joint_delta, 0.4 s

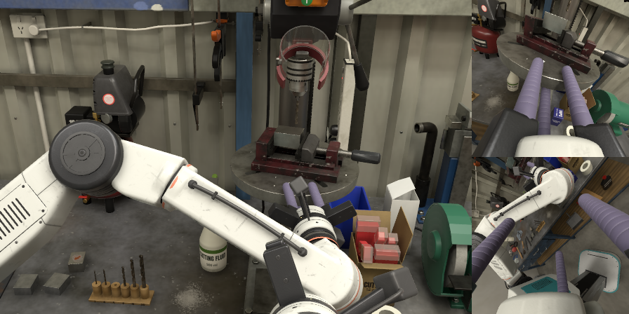R joints 144 85 90 132 97 79 2, 425 -201 1404, 61 60 -52, 64 -76 -13, 116. L joints 127 -4 53 80 1 146 88, 718 70 1313, 60 80 0, 69 -52 50, 39. Torso joints 785. Camera 124 -455 1776, 57 69 -44, 77 -64 0

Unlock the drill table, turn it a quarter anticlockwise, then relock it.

R500498500500500498502500 L452402441300534528427488
